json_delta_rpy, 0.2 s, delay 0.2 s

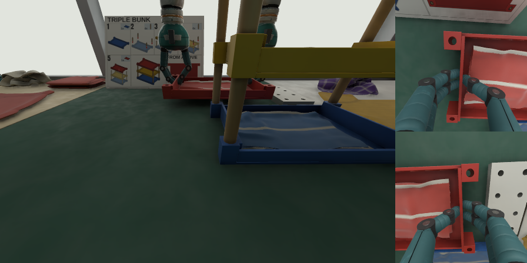R 656 -184 58, 0 0 -100, 1 -100 0, 0, tips 0 -8 145, 12 8 146, -12 8 146. L 656 71 57, 1 1 -100, -1 -100 -1, 0, tips 0 8 145, 12 -8 146, -12 -8 146. Base. Head 0 32. Camera 187 0 145, 85 0 -53, 0 -100 0

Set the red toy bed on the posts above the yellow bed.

{"right": {"position": {"x": -1.5, "y": 0.4, "z": 29.6}}, "left": {"position": {"x": -0.4, "y": 0.5, "z": 29.3}}}
